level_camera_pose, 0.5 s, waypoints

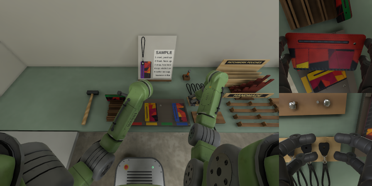R 393 672 388, 0 100 0, -100 0 1, 28, tips 18 -22 131, 18 22 130, -18 22 131, -18 -22 131. L -53 583 337, -23 92 30, 30 -22 93, 126, tips 18 76 145, 18 -75 145, -18 -76 145, -18 76 146. Base. Head 0 54. Camera 1528, 0 81 58, 100 0 0
R598668347500600500400500501028t500500500i500500500m500500500r500500500 L487646334477592530530478593126t500500500i500500500m500500500r500500500 B500500500 E500500

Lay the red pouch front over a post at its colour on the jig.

R598668347500600500400500500028 L493651334493600506507494600120t500498501i500504502m500505501r500496502
